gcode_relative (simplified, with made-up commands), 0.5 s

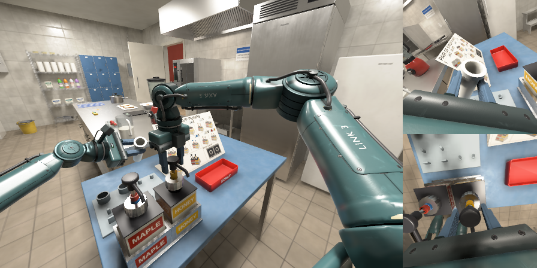R 493 -136 238, 1 0 -100, 39 -92 0, 50. L 671 -57 239, 42 -87 -28, -77 -17 -61, 33. Base. Camera 112 -42 496, 83 -42 -38, -45 -89 0

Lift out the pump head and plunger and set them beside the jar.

T1 G91 G1 X0.0 Y0.2 Z8.4 A0.1 B0.1 C-5.3 S0.6
T2 G91 G1 X0.0 Y0.0 Z0.0 A0.0 B0.0 C0.0 S0.4
